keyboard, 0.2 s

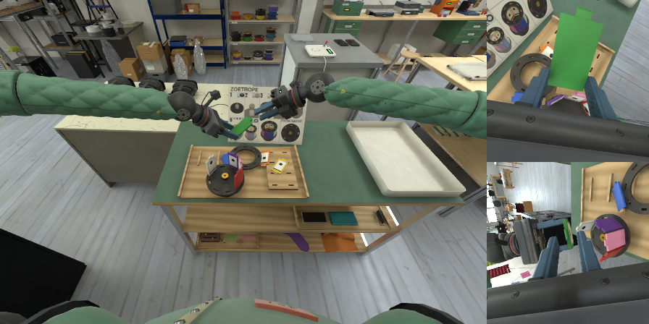R 61 398 582, -81 56 15, 58 79 21, 26. L -41 459 559, 70 67 25, 34 -1 -94, 51. Base. Head 0 48. Camera 744, 0 75 66, 100 0 0

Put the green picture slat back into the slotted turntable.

R> a6 f3 s1 L> x10
